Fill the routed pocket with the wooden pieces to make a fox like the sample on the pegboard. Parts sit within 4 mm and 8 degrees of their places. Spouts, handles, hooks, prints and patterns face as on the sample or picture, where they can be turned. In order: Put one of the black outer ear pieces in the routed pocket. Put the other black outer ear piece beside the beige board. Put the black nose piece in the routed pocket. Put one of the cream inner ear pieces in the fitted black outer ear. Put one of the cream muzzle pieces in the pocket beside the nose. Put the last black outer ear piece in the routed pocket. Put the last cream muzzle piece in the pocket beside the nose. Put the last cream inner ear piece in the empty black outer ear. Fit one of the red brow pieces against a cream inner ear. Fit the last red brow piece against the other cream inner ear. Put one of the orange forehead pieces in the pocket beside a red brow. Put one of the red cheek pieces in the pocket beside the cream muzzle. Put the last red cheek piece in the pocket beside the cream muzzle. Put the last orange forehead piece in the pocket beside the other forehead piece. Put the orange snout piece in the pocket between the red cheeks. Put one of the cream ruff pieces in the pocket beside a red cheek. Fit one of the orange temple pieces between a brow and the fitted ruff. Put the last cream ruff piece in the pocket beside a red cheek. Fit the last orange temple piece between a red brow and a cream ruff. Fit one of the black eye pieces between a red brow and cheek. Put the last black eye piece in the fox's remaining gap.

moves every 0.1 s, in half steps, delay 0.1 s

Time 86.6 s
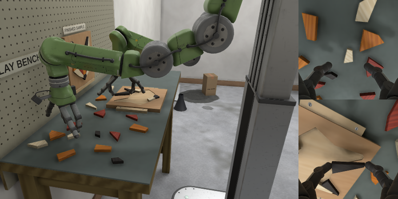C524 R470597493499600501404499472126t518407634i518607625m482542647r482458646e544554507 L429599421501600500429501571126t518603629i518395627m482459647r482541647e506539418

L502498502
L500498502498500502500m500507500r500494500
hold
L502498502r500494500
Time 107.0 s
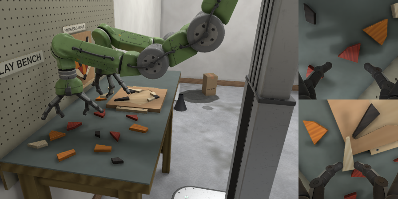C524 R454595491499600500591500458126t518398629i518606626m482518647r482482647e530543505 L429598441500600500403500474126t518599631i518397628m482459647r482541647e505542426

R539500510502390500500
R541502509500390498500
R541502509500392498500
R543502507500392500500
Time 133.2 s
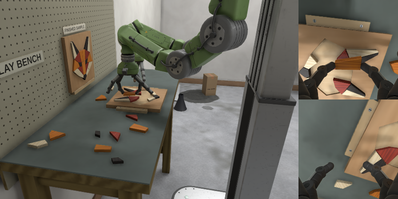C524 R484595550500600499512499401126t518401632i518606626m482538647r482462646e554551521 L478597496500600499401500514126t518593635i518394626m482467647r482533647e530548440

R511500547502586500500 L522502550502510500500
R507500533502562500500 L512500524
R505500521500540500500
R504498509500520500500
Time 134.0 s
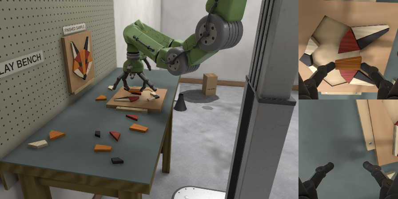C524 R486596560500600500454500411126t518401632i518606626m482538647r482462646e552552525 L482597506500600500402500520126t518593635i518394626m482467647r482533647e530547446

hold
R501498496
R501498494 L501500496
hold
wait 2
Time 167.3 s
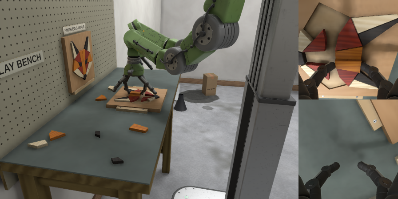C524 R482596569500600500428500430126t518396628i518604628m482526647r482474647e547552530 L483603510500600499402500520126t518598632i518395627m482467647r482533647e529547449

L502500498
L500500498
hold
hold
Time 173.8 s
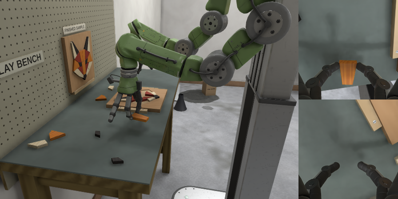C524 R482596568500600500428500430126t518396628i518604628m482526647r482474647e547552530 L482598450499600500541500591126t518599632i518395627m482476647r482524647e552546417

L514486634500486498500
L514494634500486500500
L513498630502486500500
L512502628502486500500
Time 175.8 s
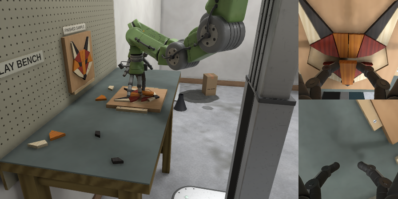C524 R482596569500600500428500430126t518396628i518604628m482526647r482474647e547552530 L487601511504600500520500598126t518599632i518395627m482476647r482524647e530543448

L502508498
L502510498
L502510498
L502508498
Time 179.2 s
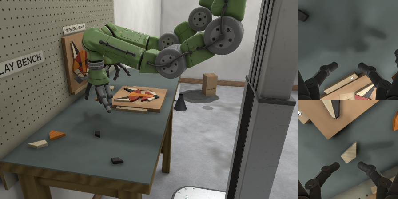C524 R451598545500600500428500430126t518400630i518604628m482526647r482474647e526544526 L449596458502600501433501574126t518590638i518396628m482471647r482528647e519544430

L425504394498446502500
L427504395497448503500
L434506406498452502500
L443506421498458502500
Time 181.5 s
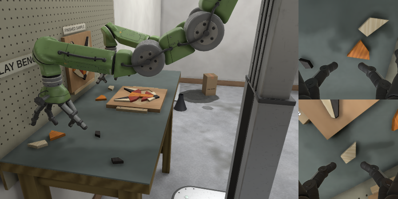C524 R451598545500600500428500430126t518400630i518604628m482533647r482467647e526544526 L423598423500600500402500521126t518590638i518396628m482471647r482528647e501538419

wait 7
R502498502
hold
hold
hold
R502514500t500503503
R502530500
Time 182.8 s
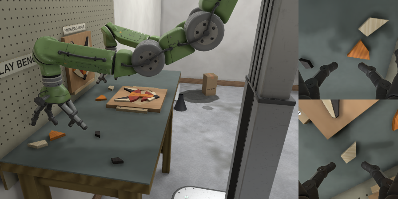C524 R451598545500600500428500430126t518400630i518604628m482534647r482466647e526544526 L423598423500600500402500521126t518590638i518396628m482471647r482528647e501538419

R504540499
R502538502t500499500
R502528502t500499499
R502518500t500498498
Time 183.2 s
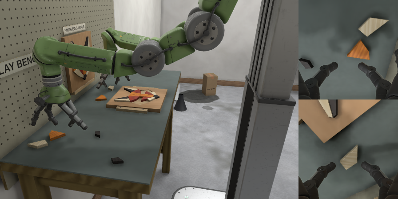C524 R451605545500600500428500430126t518402633i518604628m482534647r482466647e526545526 L423598423500600500402500521126t518590638i518396628m482471647r482528647e501538419

R504508499t500497498
Rt500499499
Rt500499499
Rt500497498
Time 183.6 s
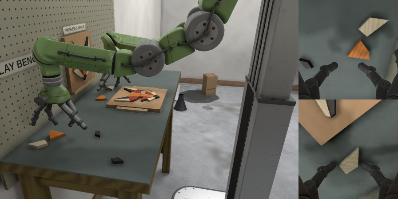C524 R451608545500600500428500430126t518399631i518604628m482534647r482466647e526546526 L423598423500600500402500521126t518590638i518396628m482471647r482528647e501538419

Rt500499499m500495500r500505500
hold
Rt500499499
R502498500t500499500m500495500r500504500
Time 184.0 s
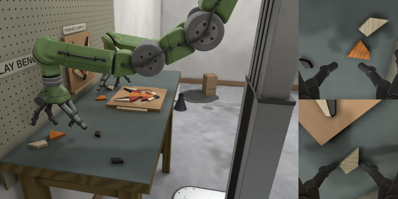C524 R451608545500600500428500430126t518399630i518604628m482530647r482469647e526546526 L423598423500600500402500521126t518590638i518396628m482471647r482528647e501538419

Rt500501500m500495500r500504500
Rt500500499m500495500r500504500
Rt500499499m500496500r500504500
Rt500501500m500495500r500504500
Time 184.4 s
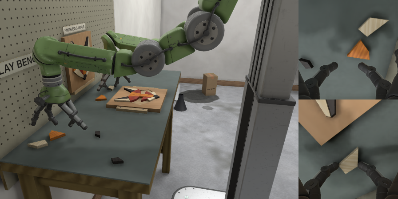C524 R451608545500600500428500430126t518398629i518604628m482526647r482473647e526546526 L423598423500600500402500521126t518590638i518396628m482471647r482528647e501538419

Rt500501501m500495499r500505500
Rt500501500m500494499
Rt500502502m500493498r500506499
Rr500507498
hold
R502498500
R502488500
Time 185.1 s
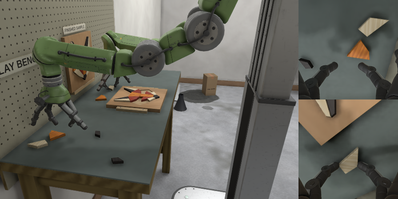C524 R451608545500600500428500430126t518401631i518604628m482525647r482473647e526546526 L423598423500600500402500521126t518590638i518396628m482471647r482528647e501538419

R504474499
R507460494500504500500
R514452482500508500500
R538452450500520500500
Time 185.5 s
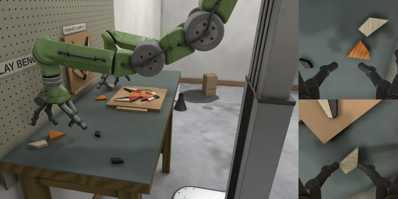C524 R451604545500600500427500431126t518401631i518604628m482525647r482473647e527546525 L423598423500600500402500521126t518590638i518396628m482471647r482528647e501538419

R564462420500534498500
R583476397500544498500
R589486386500548498500
R591496385500548498500
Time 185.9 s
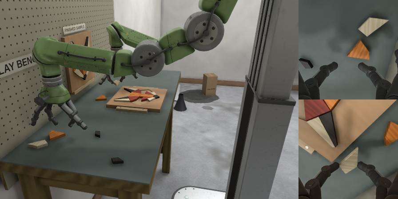C524 R462596531499600500415500448126t518401631i518604628m482525647r482473647e537551519 L423598423500600500402500521126t518590638i518396628m482471647r482528647e501538419

R588500388500548498500
R586504390498548498500
R583506393498546498500
R577508403498542498500
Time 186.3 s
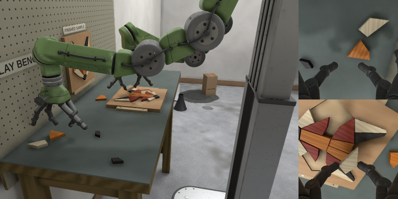C524 R480595507499600501402499479126t518401631i518604628m482525647r482473647e554557511 L423598422500600500402500521126t518590638i518396628m482471647r482528647e501538419

R569508415498536498500
R551506437500528498500
R534506460500518498500
R518504480
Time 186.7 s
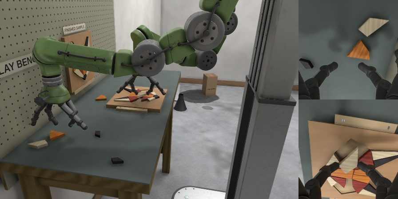C524 R493597490499600501400499505126t518401631i518604628m482525647r482473647e564560509 L423598422500600500402500521126t518590638i518396628m482471647r482528647e501538419

hold
hold
hold
Lm500506500r500514501
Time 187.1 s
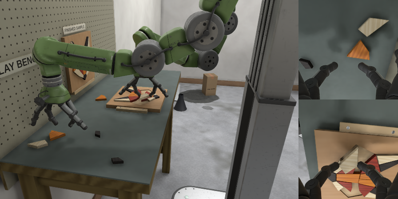C524 R495597488500600500400500508126t518401631i518604628m482525647r482473647e565560509 L423598423500600500402500521126t518590638i518396628m482471647r482528647e501538419

R502498502 Lr500516501
Lr500516501
Lr500516500
R502500502500502500500 Lr500516499
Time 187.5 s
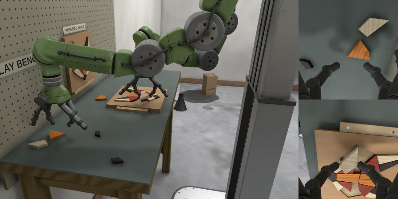C524 R495597488500600500400500508126t518401631i518604628m482525647r482473647e565560509 L423598422500600500402500521126t518590638i518396628m482477647r482542648e501538419

Lr500516498
Lr500513498
R502498500
hold
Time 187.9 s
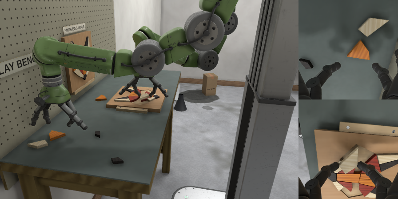C524 R495597488500600500400500509126t518401631i518604628m482525647r482473647e565560509 L423598422500600500402500521126t518590638i518396628m482477647r482560647e501538419

hold
Lt500499501
hold
R502500502 Li500498498
R502508500
R502518500 Lt500501499
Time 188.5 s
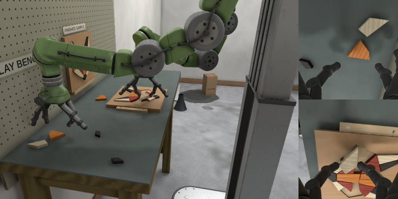C524 R495597488500600500400500509126t518401631i518604628m482525647r482473647e565560509 L423598422500600500402500521126t518589639i518396628m482477647r482564647e501538419

R502520500
R502518500
R502514502 Lt500499500i500501500
R503510503 Lt500499501
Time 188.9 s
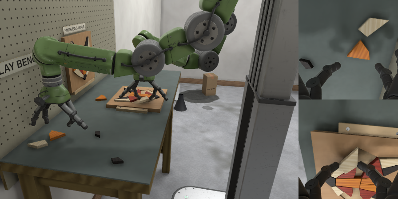C524 R495601487500600500400500509126t518401631i518604628m482525647r482473647e565561509 L423598422500600500402500521126t518590638i518395626m482477647r482564647e501538419

R503506505 Lt500498501i500502501
R504502507 Lt500498501i500501501
R504502507 Lt500499501i500502502
R503500505 L502500500t500499501
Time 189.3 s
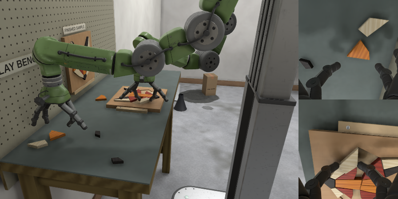C524 R496603489500600500400500509126t518401631i518604628m482525647r482473647e566562510 L423598422500600500402500521126t518588639i518397628m482477647r482564647e501538419

R503500503 L498514500i500501501
R502502502 L493528504t500501500
L493538504
R502502500 L497538503t500502499i500499500
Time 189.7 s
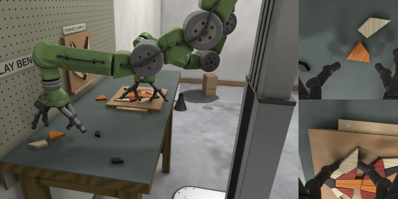C524 R496603489500600500400500509126t518401631i518604628m482525647r482473647e567562510 L422602423500600500402500521126t518588640i518398629m482477647r482564647e500538419

L502530500t500503498
L502516500i500499499
Li500499499
Li500498497
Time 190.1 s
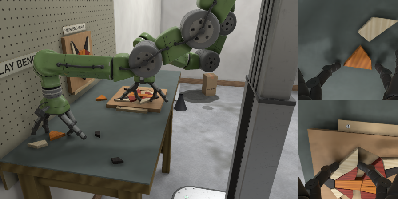C524 R496604489500600500400500509126t518401631i518604628m482525647r482473647e567562510 L422608423500600500402500521126t518591638i518398629m482477647r482564647e499539419

L502498502i500498498
hold
hold
hold
L502498500500498500500
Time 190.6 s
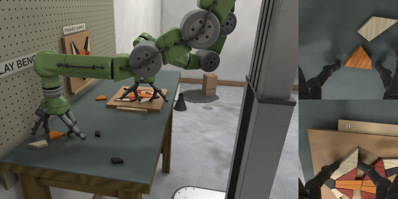C524 R496604489500600500400500509126t518401631i518604628m482525647r482473647e567562510 L422608423500600500402500521126t518592638i518399630m482477647r482564647e499539419

Rm500505500r500495500
hold
Rr500495500
Rm500504500r500495500
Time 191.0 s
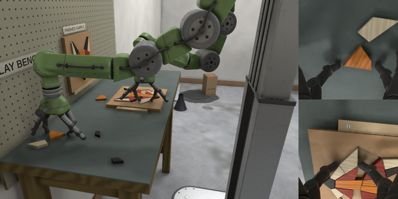C524 R496604489500600500400500509126t518401631i518604628m482529647r482470647e567562510 L422608423500600500402500521126t518592638i518399630m482477647r482564647e499539419

Rm500502500r500498500
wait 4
Rt500499500
hold
Rt500498499
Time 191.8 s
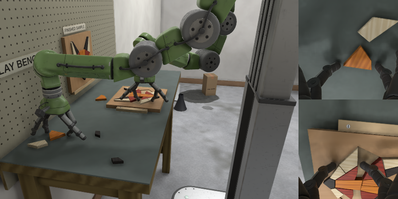C524 R496604489500600500400500509126t518400631i518604628m482531647r482467647e567562510 L422608423500600500402500521126t518592638i518399630m482477647r482564647e499539419

Rt500496497
Lm500504501r500495501
Rt500497497
Rt500499499 Lm500504500r500495501
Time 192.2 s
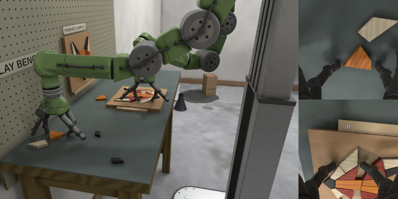C524 R496604489500600500400500509126t518397629i518604628m482531647r482467647e567562510 L422608423500600500402500521126t518592638i518399630m482478647r482563647e499539419

Lm500505499r500496500
Rt500501501 Lm500505499
Lr500498500
Lr500497500
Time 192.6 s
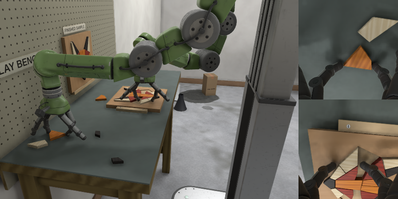C524 R496604489500600500400500509126t518396628i518604628m482531647r482467647e567562510 L422608423500600500402500521126t518592638i518399630m482483647r482557647e499539419

Lm500503500
hold
Lm500504499r500496500
hold
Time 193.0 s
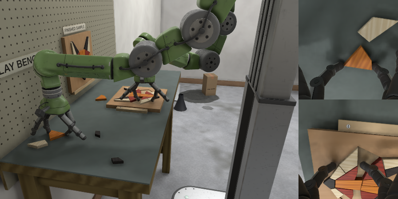C524 R496604489500600500400500509126t518397629i518604628m482531647r482467647e567562510 L422608423500600500402500521126t518592638i518399630m482484648r482557647e499539419

hold
R502492500 L502486502r500495500
R502482502 L504474501r500494501
R506472507498496500500 L508458506500504500500
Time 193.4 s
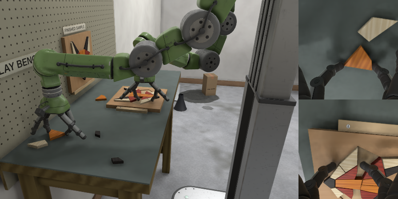C524 R496603489500600500400500509126t518397629i518604628m482531647r482467647e567562510 L422607423500600500402500521126t518592638i518399630m482484647r482556647e499539419

R509468521498492500500 L518452516500510500500
R519470555500476500500 L547454545500526500500
R529474592502460500500 L576462573500542500500
R537482619500448500500 L600474597500556500500
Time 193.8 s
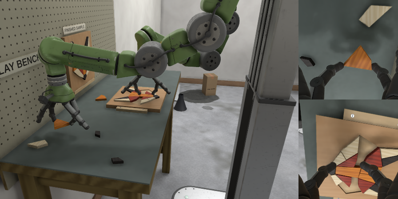C524 R498597496500600500400500497126t518397629i518604628m482531647r482467647e568560511 L428598428500600500405500533126t518592638i518398630m482484648r482556647e503540420

R540488630500444500500 L608484607500562500500
R540494630502442500500 L610494606500562498500
R539498627502444502500 L603498602500560498500
R536502623502444500500 L600502598500560498500
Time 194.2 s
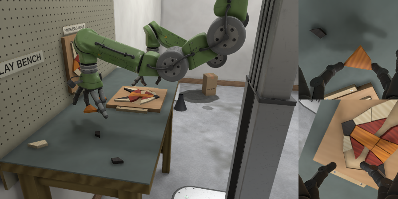C524 R505594522500600499409499459126t518397629i518604628m482531647r482467647e577557512 L449595450499600500427499568126t518592638i518398630m482484648r482556647e520545426

R535502621504444499500 L600504598502560498500
R535502621504444499500 L602506598502558498500
R537502621504446499500 L602506598502558498500
R535504611502450500500 L594508590500554498500
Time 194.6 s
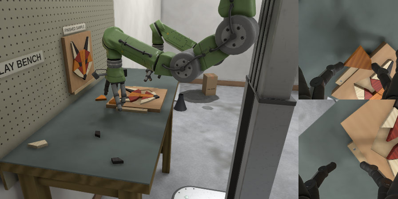C524 R512595547500600499431499427126t518397629i518604628m482531647r482467647e577555511 L469596470499600500461500592126t518592638i518398630m482484648r482556647e532547429

R530504598502458500500 L581508576500546498500
R523504573502468502500 L560506556502534498500
R515502548504478501500 L539504538502522500500
R507500521 L520502518502512500500
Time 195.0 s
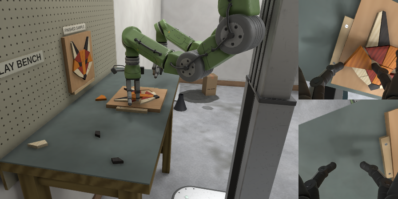C524 R518596565499600499454499411126t518397629i518604628m482531647r482467647e573553515 L484597484500600499489501599126t518592638i518398630m482484648r482556647e538547431

Re500472500
Re502472498
hold
Re502472498
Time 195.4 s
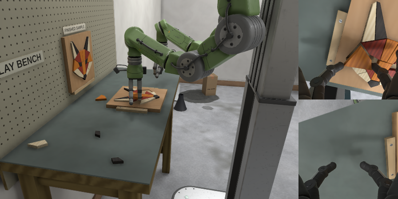C524 R518596567500600500456500410126t518397629i518604628m482531647r482467647e572553515 L485597485500600500493500600126t518592638i518398630m482484648r482556647e539547431

Re502472498
Re502472498
R499500496
Re502472498
R502498498
Re502472498
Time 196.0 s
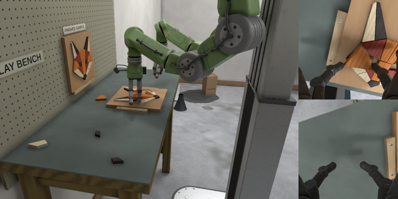C524 R518596566500600500456500410126t518397629i518604628m482531647r482467647e572553515 L485597485500600500493500600126t518592638i518398630m482484648r482556647e539547431

Re502472498
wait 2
L502508498499500506500
L503516497500500510500
L503520497
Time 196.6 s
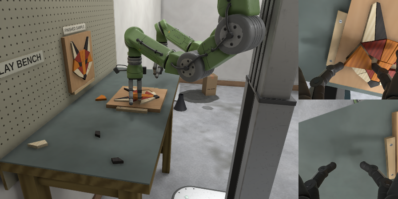C524 R518596567500600500456500410126t518397629i518604628m482531647r482467647e572553515 L485598485498600500493500600126t518592638i518398630m482484648r482556647e539548431

L504518499
L502514500
L502510502
L503504503
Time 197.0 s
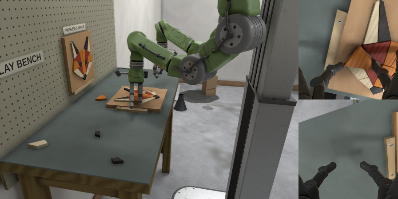C524 R518596567500600500456500410126t518397629i518604628m482531647r482467647e572553515 L485602485495600500493500600126t518592638i518398630m482484648r482556647e541550430

L505502505
L505502503
hold
L502500500
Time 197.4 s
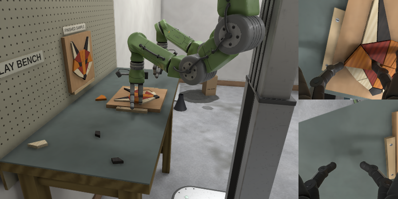C524 R518596567500600500456500410126t518397629i518604628m482531647r482467647e572553515 L486603487495600500493500600126t518592638i518398630m482484648r482556647e540550430

L502500500
L502502500
L502502498
hold
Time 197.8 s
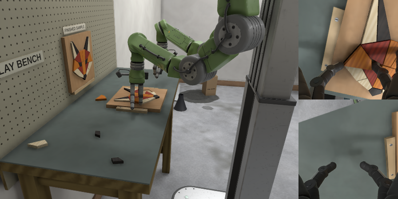C524 R518596567500600500456500410126t518397629i518604628m482531647r482467647e572553515 L486603487495600500493500600126t518592638i518398630m482484648r482556647e540550430

hold
hold
L500500498
Lm500496500r500504500
Lt500508494m500494501r500505500
